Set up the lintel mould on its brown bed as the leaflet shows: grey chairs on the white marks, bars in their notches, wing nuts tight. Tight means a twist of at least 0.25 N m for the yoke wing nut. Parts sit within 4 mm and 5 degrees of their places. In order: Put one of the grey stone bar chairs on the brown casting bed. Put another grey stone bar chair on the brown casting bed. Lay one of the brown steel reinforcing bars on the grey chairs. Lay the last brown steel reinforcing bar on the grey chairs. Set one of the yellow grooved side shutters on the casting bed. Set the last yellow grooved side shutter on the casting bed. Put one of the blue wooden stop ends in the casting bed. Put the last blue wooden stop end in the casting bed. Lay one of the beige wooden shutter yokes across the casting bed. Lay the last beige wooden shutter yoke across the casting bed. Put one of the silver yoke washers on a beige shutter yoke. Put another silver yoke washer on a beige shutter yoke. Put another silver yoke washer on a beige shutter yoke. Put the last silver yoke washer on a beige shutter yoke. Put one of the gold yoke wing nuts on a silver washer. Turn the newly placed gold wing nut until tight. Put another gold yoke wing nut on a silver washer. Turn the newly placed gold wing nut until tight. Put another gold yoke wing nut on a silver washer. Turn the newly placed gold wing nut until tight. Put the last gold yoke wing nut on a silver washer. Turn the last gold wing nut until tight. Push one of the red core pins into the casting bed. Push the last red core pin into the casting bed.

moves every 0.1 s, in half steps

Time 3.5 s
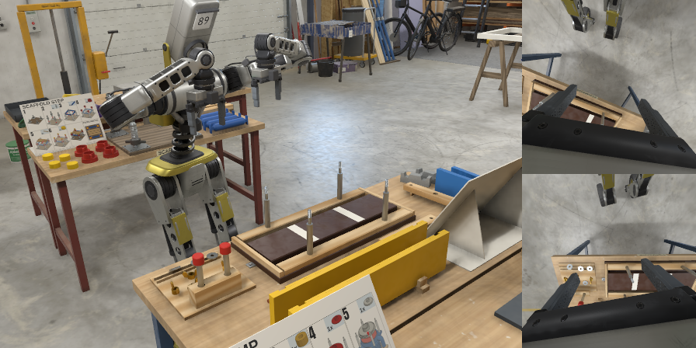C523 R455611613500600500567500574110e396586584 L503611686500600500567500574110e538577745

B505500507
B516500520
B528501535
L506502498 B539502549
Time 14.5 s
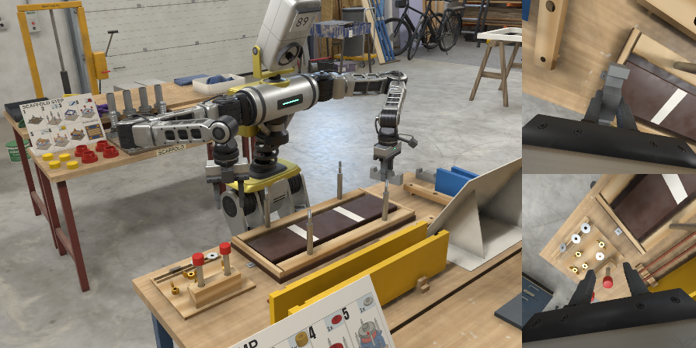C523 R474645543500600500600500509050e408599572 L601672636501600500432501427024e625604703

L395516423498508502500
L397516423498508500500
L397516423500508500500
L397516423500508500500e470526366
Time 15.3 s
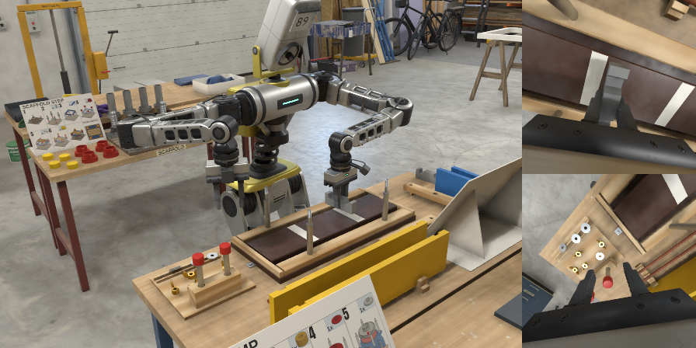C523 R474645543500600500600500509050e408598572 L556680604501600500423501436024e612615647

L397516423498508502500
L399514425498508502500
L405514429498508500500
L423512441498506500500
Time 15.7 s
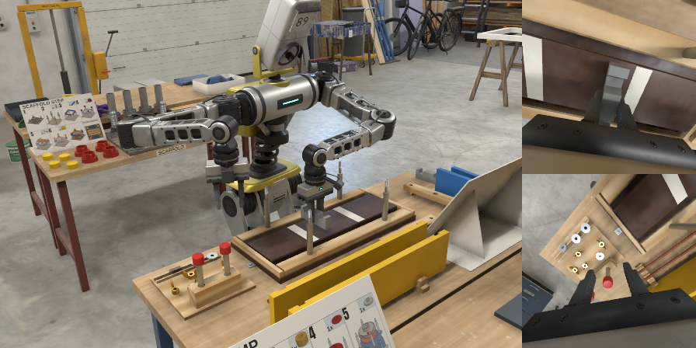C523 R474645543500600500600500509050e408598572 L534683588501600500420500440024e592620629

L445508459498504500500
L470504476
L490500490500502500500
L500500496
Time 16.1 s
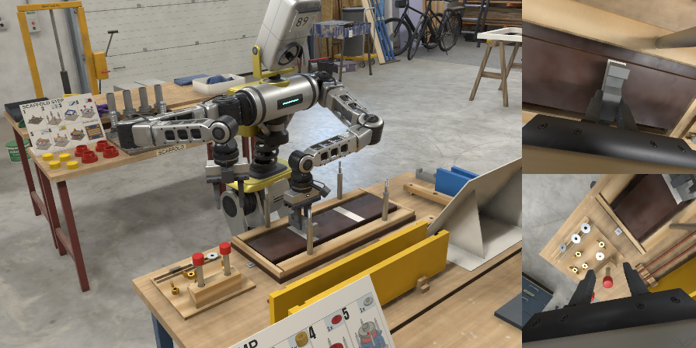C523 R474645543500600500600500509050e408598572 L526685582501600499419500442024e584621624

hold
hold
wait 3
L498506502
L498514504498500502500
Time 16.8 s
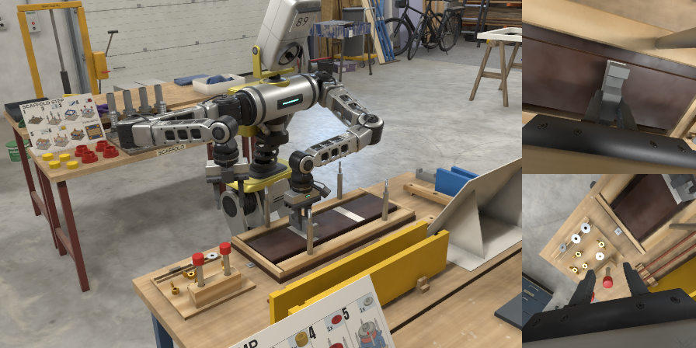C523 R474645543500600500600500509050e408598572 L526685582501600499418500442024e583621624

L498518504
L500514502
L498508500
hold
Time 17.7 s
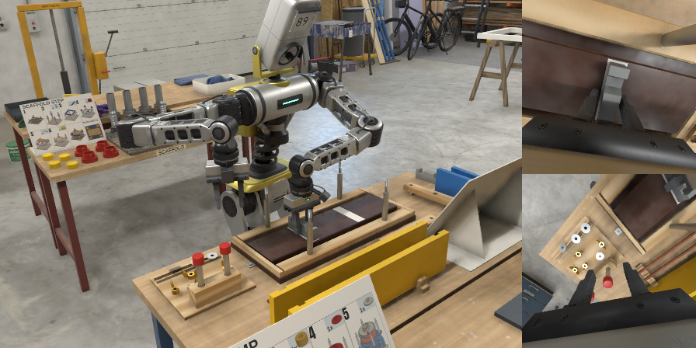C523 R474645543500600500600500509050e408598572 L525689583500600499418499442038e583623625

hold
L500496500
L500480500
L502458500500500500506
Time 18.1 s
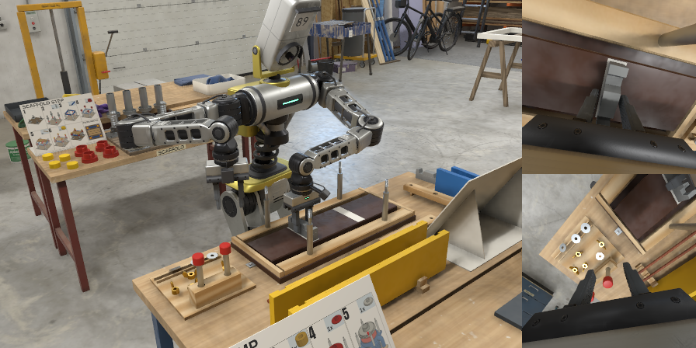C523 R474645543500600500600500509050e408598572 L525687583500600499418499442038e584622625

L506436504
L514426512
L534442530
L559470547
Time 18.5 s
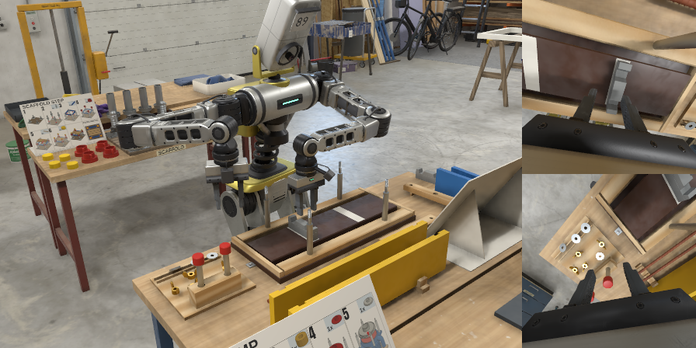C523 R474645543500600500600500509050e408598572 L531673587500600498418499442044e590615626

L583494567
L597508579
L603514585
L603514585
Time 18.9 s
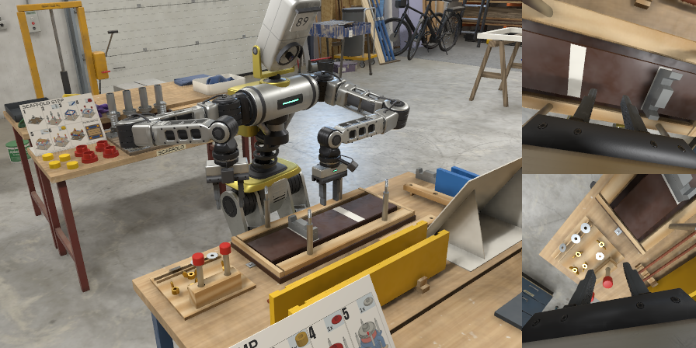C523 R474645543500600500600500509050e408598572 L552674603500600498418499442044e609614642

L603514585e574486615
L603514587502498500500
L603512585
L603514585
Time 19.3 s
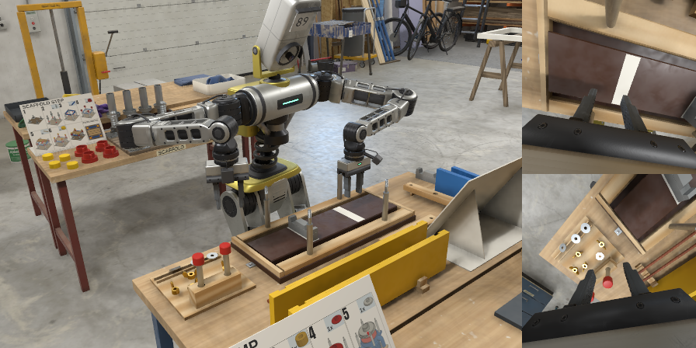C523 R474645543500600500600500509050e408598572 L574677621500600498419498441044e623612670

L603514585
L603512585
L603512585
L603512585e478472628
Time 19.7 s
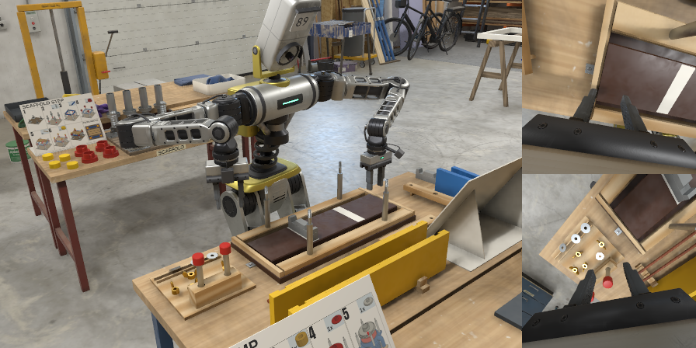C523 R474645543500600500600500509050e408598572 L597679640499600498419499441044e625608701

L603512585502498500500e469470612
L603512583
L603512583
L603512585
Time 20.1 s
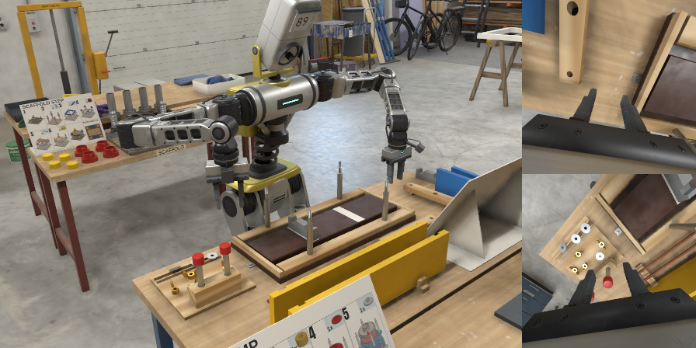C523 R474645543500600500600500509050e408598572 L616682655499600499420499441044e617603724

L603512585
L603512585
L603512583
L603512583500498500500
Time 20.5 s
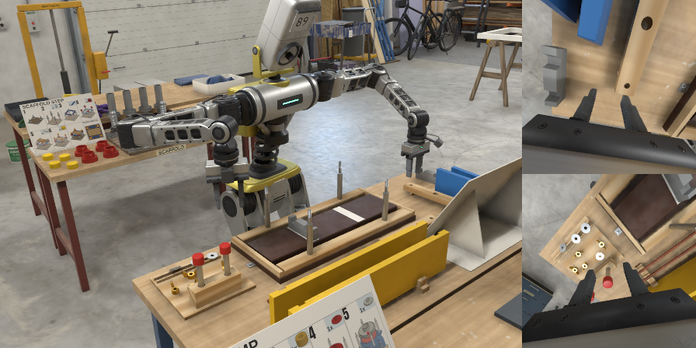C523 R474645543500600500600500509050e408598572 L642685676499600499420499441044e611601734

L599512579
L589510573
L567508555
L544504535
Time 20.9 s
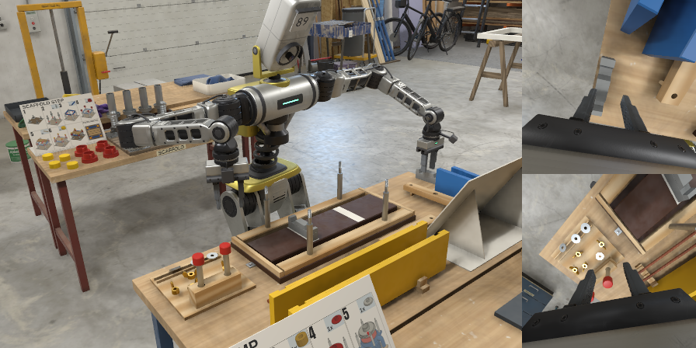C523 R474645543500600500600500509050e408598572 L659687689499600499420498440044e611601734

L522502518
hold
hold
hold
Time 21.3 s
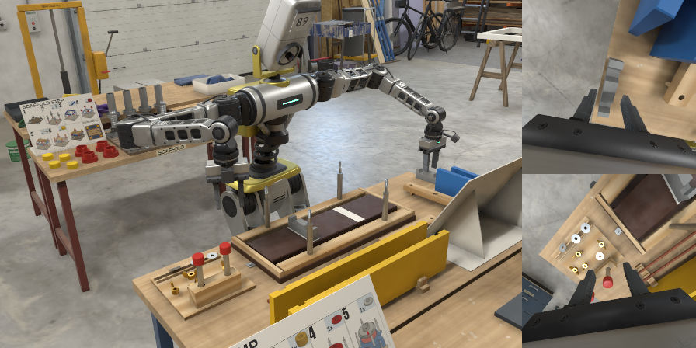C523 R474645543500600500600500509050e408598572 L660687691499600499420499440044e611601734

hold
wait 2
L502512498500500498500
L504528496502500498500
L504540496
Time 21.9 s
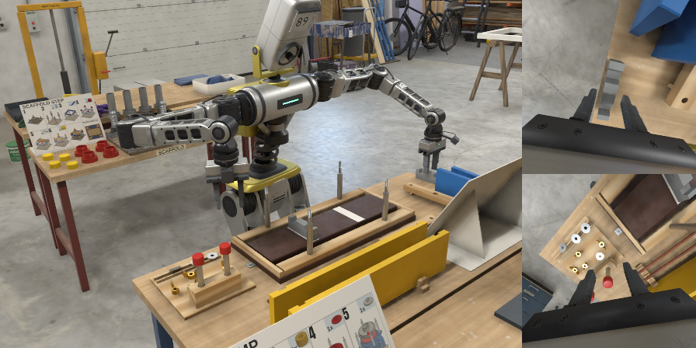C523 R474645543500600500600500509050e408598572 L661690690500600500420500440044e612602732

L502544498
L500536502
L500524500
L500512500
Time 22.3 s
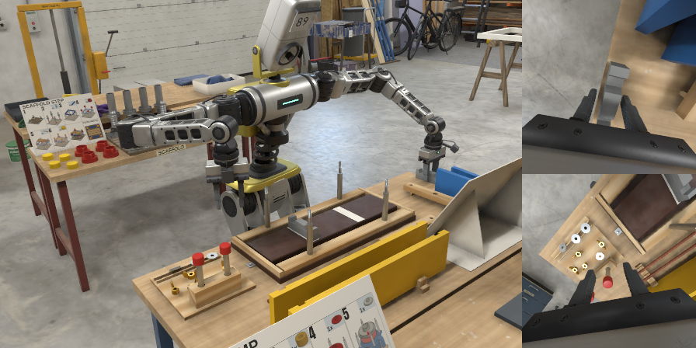C523 R474645543500600500600500509050e408598572 L661697690500600500420500440044e614604729

hold
hold
hold
hold
L500500500500500498460
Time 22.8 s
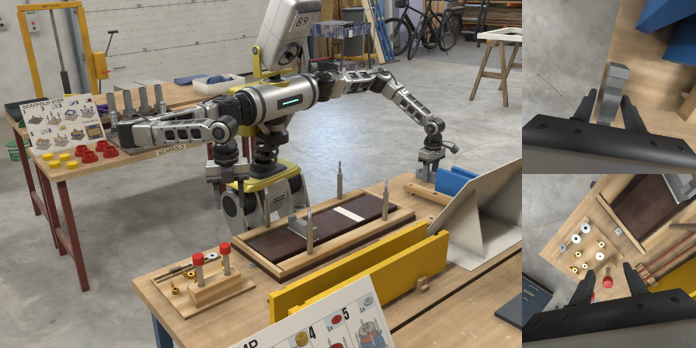C523 R474645543500600500600500509050e408598572 L661698690500600500420500440043e614604729

L500500500500500498460
L500500500500500500470
hold
L500490500
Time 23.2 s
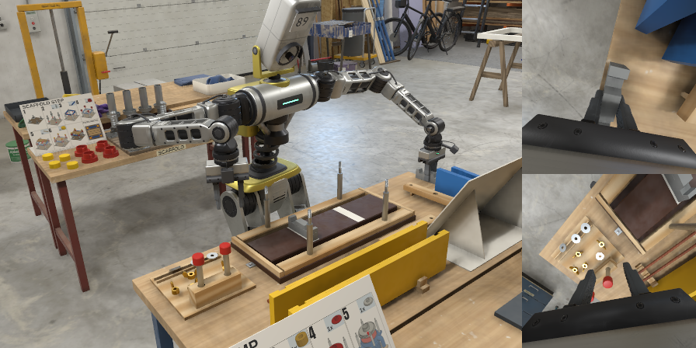C523 R474645543500600500600500509050e408598572 L661698690501600500420500440024e614604729

L500472498
L490456490
L472448476
L447456457
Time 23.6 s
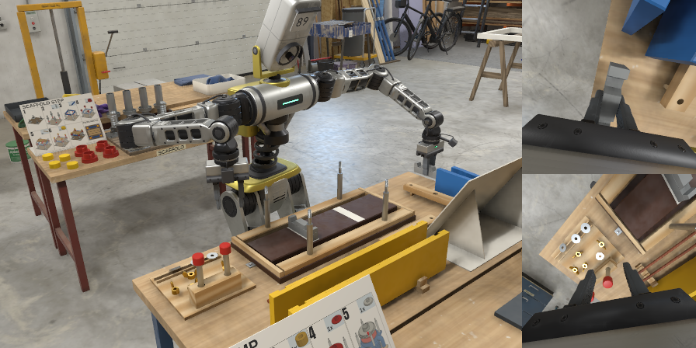C523 R474645543500600500600500509050e408598572 L658690688501600500420501440024e612602733

L425472433500502500500
L407488419
L401492415
L399492413
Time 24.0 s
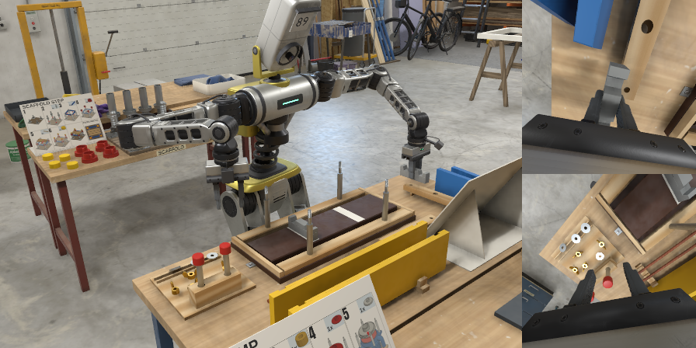C523 R474645543500600500600500509050e408598572 L637686670501600500419501441024e612602732

L399490413e527506462
L399490413e535506444
L399490413
L399490413
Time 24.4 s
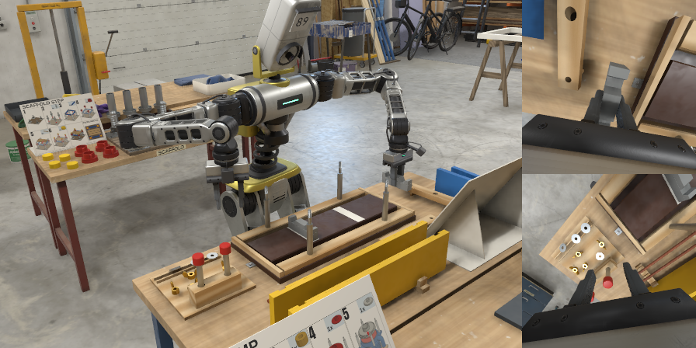C523 R474645543500600500600500509050e408598572 L618684653501600500419501441024e619604721

L399490413500502502500
L399490413
L399490413e524520380
L399492413e512520366
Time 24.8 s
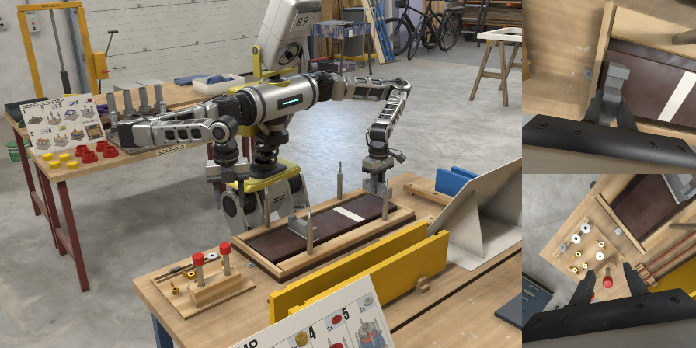C523 R474645543500600499600500509050e408598572 L593682633501600500419501442024e625608698

L399490413e500518362
L401496415
L407502419
L423512435
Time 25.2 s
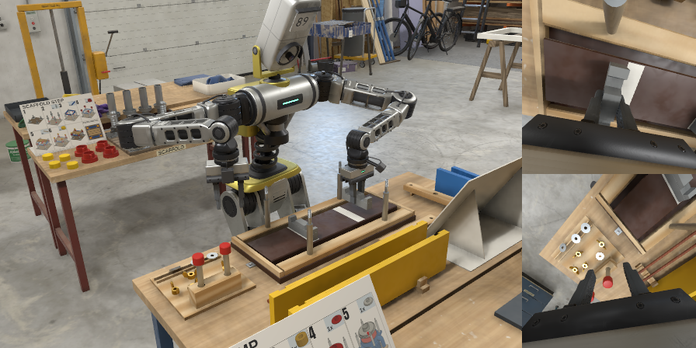C523 R474645543500600500600500509050e408598572 L572682615500600500419501442024e622614669

L449522457
L474520476
L490510492
hold
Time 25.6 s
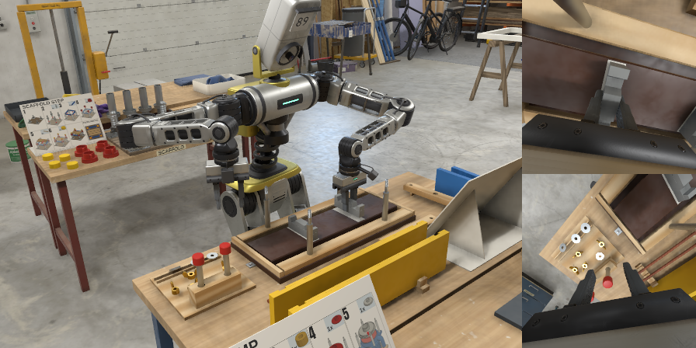C523 R474645543500600500600500509050e408598572 L567685611500600500419500441024e618617659

L500498502500502500500
hold
L502498500
hold
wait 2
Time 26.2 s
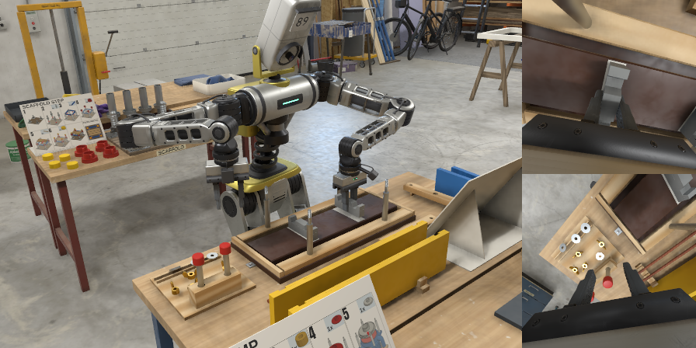C523 R474645543500600500600500509050e408598572 L567685611500600500418500442024e618617660

L500508500
L498514502
L498516502
L498512500
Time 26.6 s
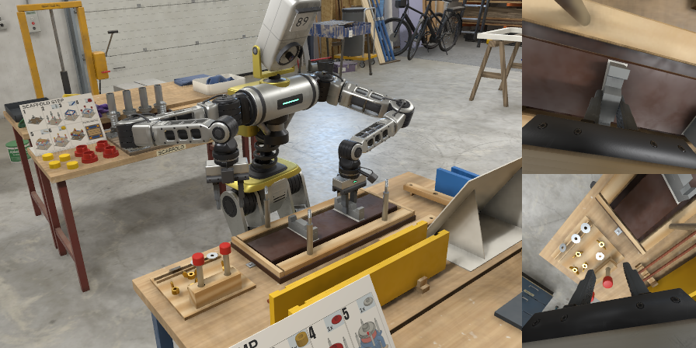C523 R474645543500600500600500509050e408598572 L567688611500600500418500442024e618619660

L500506500
L500502500
hold
hold
R516508496500506500500 L500502500500500502514
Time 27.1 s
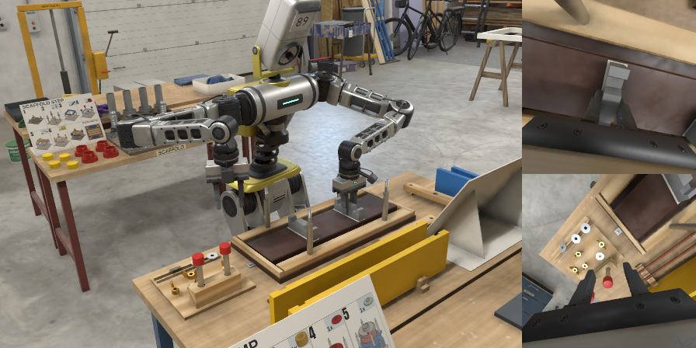C523 R474645543500600500600500509050e408598572 L567689611500600500418500442024e618619660

R536520492500514498480 L500498500
R560534485502524496500 L500480500
R580546479500534494500 L502456502500500500512
R596554475498540494500 L506432506500496500500
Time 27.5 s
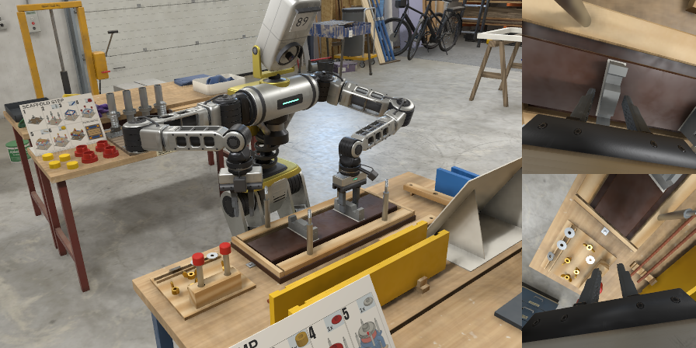C523 R485651540503600500600497492030e415598562 L567684611500600499418499442050e619617660

R604560475498544492500 L516416514500490500500e518450518
R606562473498544492500 L540424535500476500500
R606562473498544492500 L565442559502462500500
R608560473496544492500 L583456579502452500500
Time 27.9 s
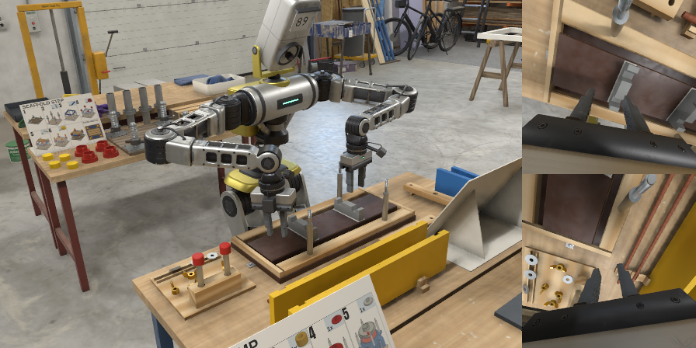C523 R508665534507600497592493461030e434601548 L575668618500600499429499429050e624608671

R608560473494544492500e599520459 L589460589500446500500
R608560471494544492500e604522467 L589462595500444500500
R606558471494544492500e604530477 L587460597500444500500
R598558473494542494500 L583462599502444500500
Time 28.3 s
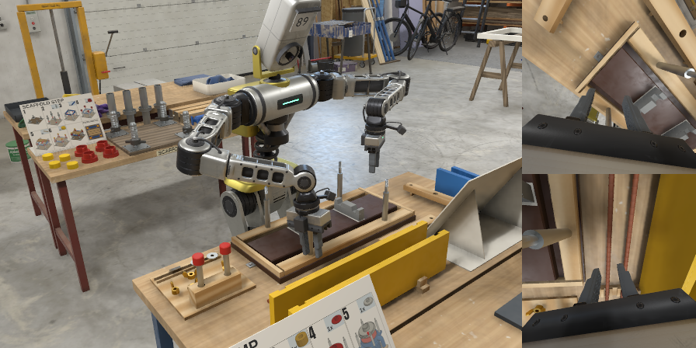C523 R531678528509599491574487434030e456607541 L594660638500600499463499407050e625602704

R588554475494538494500 L579462603502444500500
R564544481496528494500 L577460605502444500500
R540530489496518496500 L573460605502444500500
R520514492 L567462603502446500500
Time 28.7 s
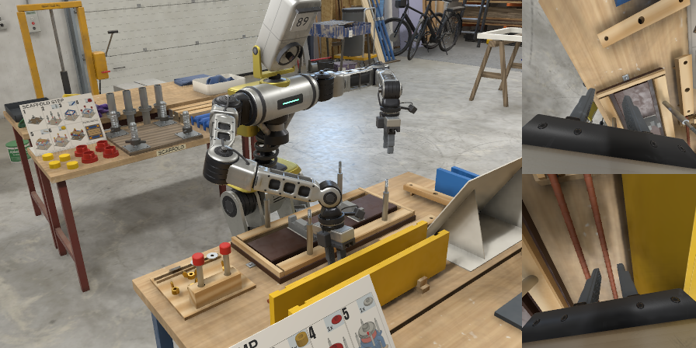C523 R545687524510599486558483420030e471613540 L611651660500600499505499400050e612598733

L561466597500452500500
L547472575500462500500
L529482550502474500500e468504528
L514492524502486500500e488506512
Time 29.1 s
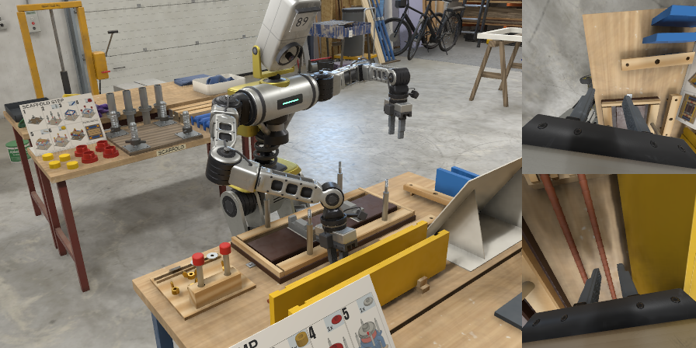C523 R546688523510598486557483420030e472614540 L621645677500600499533499406050e599598746

L504498508
hold
hold
hold
hold
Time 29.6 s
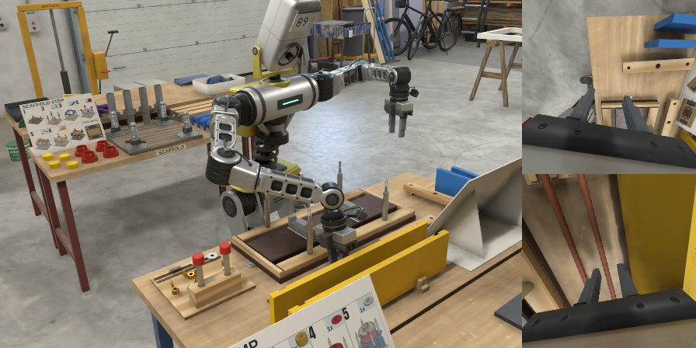C523 R546688523510598486557483420030e471614540 L621645678500600499535499406050e599598746

hold
R498520504502502500500
R496538506
R498540504
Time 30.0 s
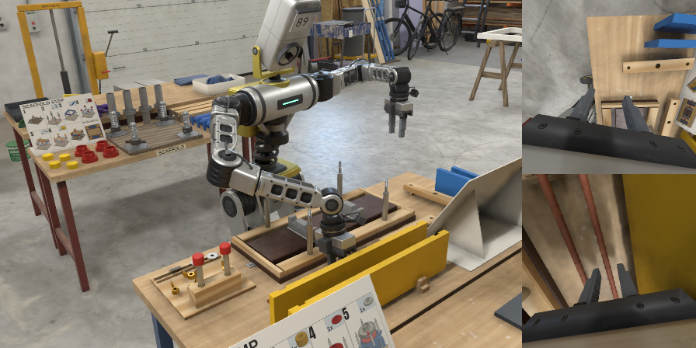C523 R545693524510599487556483419030e472615541 L621645678500600499535499406050e599598746

R500532502
R500518500
hold
R500500500
hold
R500500500500500500470
